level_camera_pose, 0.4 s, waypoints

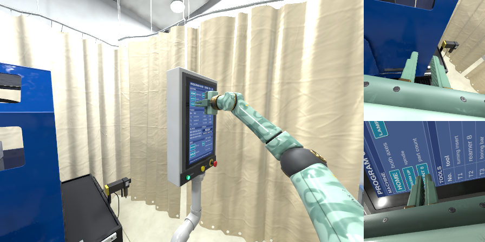R 88 -40 678, -57 0 82, -1 100 0, 5. L -476 205 214, -49 33 80, 85 -1 53, 26. Base. Head -34 5. Camera 941, 0 8 100, 100 0 0
R522490419443500582499600500005 L381551304451533580585499553026 B500500500 E500500

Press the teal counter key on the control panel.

R533490404443500582499600500029 L381551303451533580585499553026
